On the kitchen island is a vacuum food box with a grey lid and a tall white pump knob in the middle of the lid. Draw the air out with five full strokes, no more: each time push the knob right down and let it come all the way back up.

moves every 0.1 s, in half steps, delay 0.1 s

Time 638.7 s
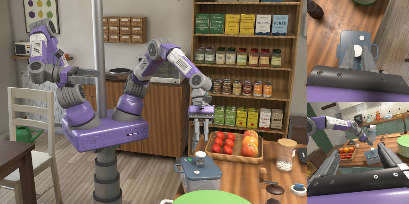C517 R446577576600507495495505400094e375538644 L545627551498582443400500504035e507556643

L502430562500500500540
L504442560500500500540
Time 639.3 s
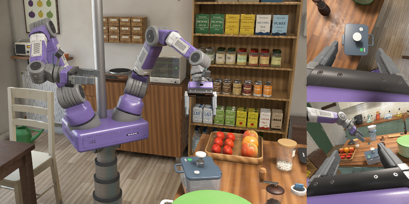C517 R446577576600507495495505400094e375538644 L546612567498582443400500504094e505545659

hold
hold
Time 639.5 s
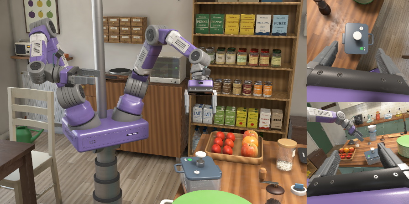C517 R446577576600507495495505400094e375538644 L546611567498582443400500504094e505545659

L500500500
hold
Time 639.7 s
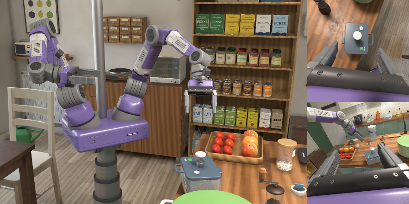C517 R446577576600507495494505400094e375538644 L546611567498582443400500504094e505545659

hold
hold
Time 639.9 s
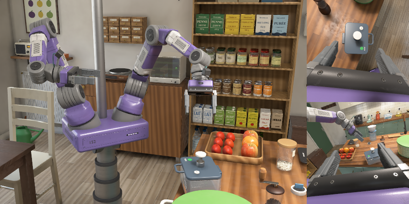C517 R446577576600507495494505400094e375538644 L546611567498582443400500504094e505545659

hold
hold
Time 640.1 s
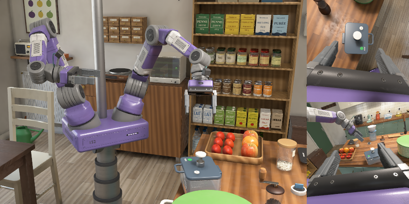C517 R446577576600507495494505400094e375538644 L546611567498582443400500504094e505545659

done
